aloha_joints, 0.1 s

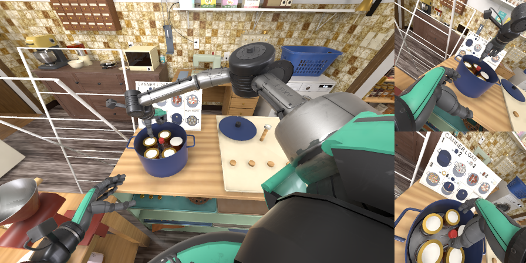R joints 100 25 -113 89 62 -81 111, 562 -119 198, 3 1 -100, 75 -66 1, 79, tips 15 0 125, 24 94 126, 6 94 125, -10 41 65, -21 39 59. L joints -25 28 -10 134 46 -37 45, 352 56 169, 10 -87 -47, -99 -12 1, 91, tips 15 6 124, 21 -100 125, 4 -100 125, -13 -100 121, -27 -96 106. Torso joints 395. Base. Head -32 42. Camera 77 -42 599, 62 -39 -68, -52 -85 1
[-0.429, 0.491, -0.169, 2.335, 0.804, -0.652, 0.791, 0.94, 0.015, 0.006, 0.124, 0.021, -0.100, 0.125, 0.004, -0.100, 0.125, -0.013, -0.100, 0.121, -0.027, -0.096, 0.106, 1.744, 0.444, -1.974, 1.552, 1.074, -1.407, 1.943, 0.83, 0.015, 0.000, 0.125, 0.024, 0.094, 0.126, 0.006, 0.094, 0.125, -0.010, 0.041, 0.065, -0.021, 0.039, 0.059, 0.395, 0.000, 0.000, 0.000, -0.550, 0.739]

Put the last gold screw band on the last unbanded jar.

[-0.429, 0.490, -0.165, 2.341, 0.802, -0.658, 0.795, 0.94, 0.015, 0.005, 0.124, 0.021, -0.099, 0.125, 0.004, -0.100, 0.125, -0.013, -0.101, 0.121, -0.028, -0.100, 0.104, 1.804, 0.663, -2.037, 1.789, 1.027, -1.401, 1.940, 0.83, 0.015, -0.001, 0.125, 0.024, 0.094, 0.126, 0.006, 0.094, 0.125, -0.010, 0.040, 0.066, -0.021, 0.039, 0.059, 0.393, 0.000, 0.000, 0.000, -0.550, 0.738]
